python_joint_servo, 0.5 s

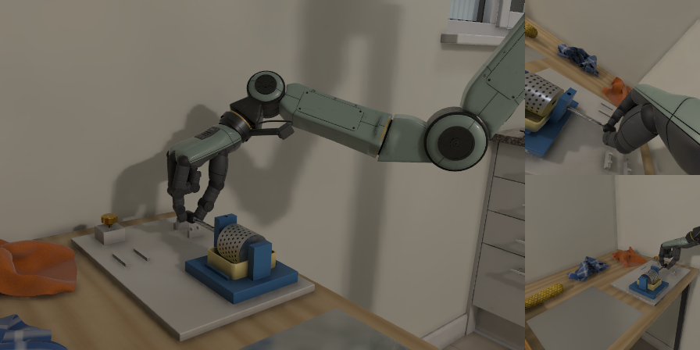R joints 44 24 81 37 -73 -49, 630 -338 73, 20 5 -98, 98 7 20, 4, tips 20 39 148, 21 70 150, 8 53 76, -14 51 68. Torso joints 682. Camera 941 471 378, -47 -84 -26, -88 48 5
arm.servo_j([0.775, 0.418, 1.413, 0.654, -1.273, -0.847])
arm.gripper.move(0.004)
arm.move_thumb(0.020, 0.039, 0.148)
arm.move_index(0.021, 0.070, 0.150)
arm.move_middle(0.008, 0.053, 0.076)
arm.move_ring(-0.014, 0.051, 0.068)
torso.move(0.682)

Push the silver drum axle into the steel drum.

arm.servo_j([0.756, 0.386, 1.465, 0.641, -1.284, -0.814])
arm.gripper.move(0.000)
arm.move_thumb(0.022, 0.058, 0.143)
arm.move_index(0.024, 0.053, 0.143)
arm.move_ring(-0.013, 0.051, 0.068)
